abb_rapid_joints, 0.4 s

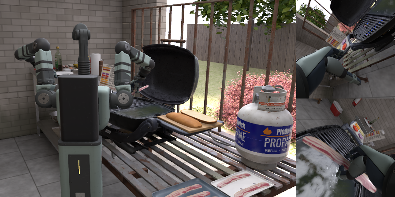R joints 161 -6 -47 116 -65 -25 -37, 432 -270 355, 0 0 -100, 78 62 0, 18, tips 14 18 91, 14 59 91, 5 38 54, -9 36 48. L joints 166 3 -51 103 -75 -31 -28, 443 302 441, 14 -11 -98, -75 64 -18, 81, tips 13 10 103, 18 -89 104, 3 -89 105, -11 -90 102. Torso joints 584. Base. Camera -1448 -272 772, 97 -5 -24, -4 -100 2
T_ROB_R: MoveAbsJ [160.7,-6.4,-47.1,116.3,-64.6,-25.3,-36.9], vmax, fine, tool0;
T_ROB_R: g_MoveTo 17.8;
T_ROB_R: Set_thumb [14.2,17.9,90.7];
T_ROB_R: Set_index [14.2,58.9,91.4];
T_ROB_R: Set_middle [5.3,37.7,54.5];
T_ROB_R: Set_ring [-8.5,35.9,48.1];
T_ROB_L: MoveAbsJ [166.2,2.9,-50.9,102.5,-75.2,-30.6,-28.3], vmax, fine, tool0;
T_ROB_L: g_MoveTo 80.6;
T_ROB_L: Set_thumb [12.6,10.3,103.3];
T_ROB_L: Set_index [17.7,-89.0,104.3];
T_ROB_L: Set_middle [3.3,-89.5,105.3];
T_ROB_L: Set_ring [-10.5,-90.1,102.1];
Set_torso [584.1];
Set_base [0.0,0.0,0.0];

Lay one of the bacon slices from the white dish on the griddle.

T_ROB_R: MoveAbsJ [158.2,-6.0,-46.7,118.2,-63.5,-22.0,-39.9], vmax, fine, tool0;
T_ROB_R: g_MoveTo 2.8;
T_ROB_R: Set_thumb [14.4,21.6,89.6];
T_ROB_R: Set_index [14.9,54.5,89.8];
T_ROB_R: Set_middle [5.3,37.8,54.5];
T_ROB_R: Set_ring [-8.5,36.0,48.0];
T_ROB_L: MoveAbsJ [166.2,2.9,-50.8,102.5,-75.2,-30.6,-28.3], vmax, fine, tool0;
